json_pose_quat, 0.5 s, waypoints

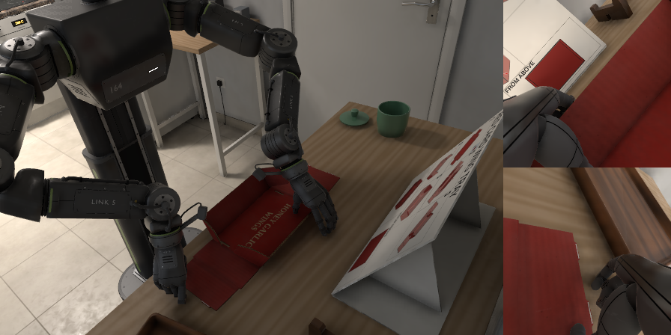R 479 -248 1, -13 13 -98, 69 -70 -19, 28, tips 13 11 90, 13 67 90, 5 37 62, -8 34 55, -18 33 50. L 603 49 13, 6 -2 -100, -98 21 -6, 81, tips 11 12 103, 18 -89 104, 3 -90 105, -11 -90 102, -23 -87 86. Base. Camera 956 -490 682, -55 57 -61, 77 63 -10
{"right": {"position": [0.479, -0.248, 0.001], "rotation": [0.087, -0.922, -0.377, 0.034], "gripper": 0.028, "thumb": [0.013, 0.011, 0.090], "index": [0.013, 0.067, 0.090], "middle": [0.005, 0.037, 0.062], "ring": [-0.008, 0.034, 0.055], "little": [-0.018, 0.033, 0.050]}, "left": {"position": [0.603, 0.049, 0.013], "rotation": [0.018, -0.627, 0.778, -0.026], "gripper": 0.081, "thumb": [0.011, 0.012, 0.103], "index": [0.018, -0.089, 0.104], "middle": [0.003, -0.090, 0.105], "ring": [-0.011, -0.090, 0.102], "little": [-0.023, -0.087, 0.086]}, "base": [0.000, 0.000, 0.000]}

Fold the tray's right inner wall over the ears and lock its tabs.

{"right": {"position": [0.479, -0.230, 0.006], "rotation": [0.089, -0.921, -0.377, 0.036], "gripper": 0.029, "index": [0.013, 0.068, 0.092], "ring": [-0.009, 0.034, 0.055], "little": [-0.017, 0.033, 0.050]}, "left": {"position": [0.603, 0.050, 0.004], "rotation": [0.027, -0.627, 0.778, -0.036], "gripper": 0.074, "thumb": [0.016, 0.008, 0.104], "middle": [0.004, -0.090, 0.105], "ring": [-0.010, -0.090, 0.102], "little": [-0.023, -0.088, 0.086]}}
